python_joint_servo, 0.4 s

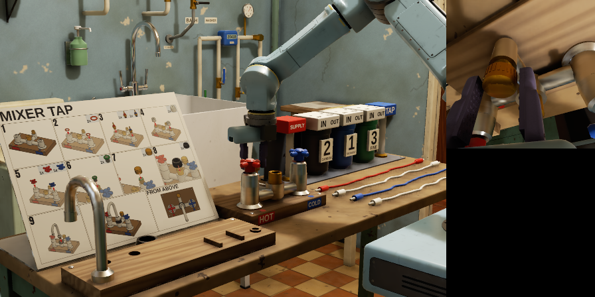R joints 30 52 44 97 -61 59 -144, 605 -18 75, 1 0 -100, -30 -95 0, 37. Torso joints 536. Base. Camera -324 1041 399, 69 -69 -20, -71 -71 0
arm.servo_j([0.518, 0.904, 0.771, 1.687, -1.067, 1.032, -2.519])
arm.gripper.move(0.037)
torso.move(0.536)
base.move(0.000, 0.000, 0.000)

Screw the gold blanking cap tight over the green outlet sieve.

arm.servo_j([0.530, 0.929, 0.813, 1.671, -1.114, 1.067, -2.687])
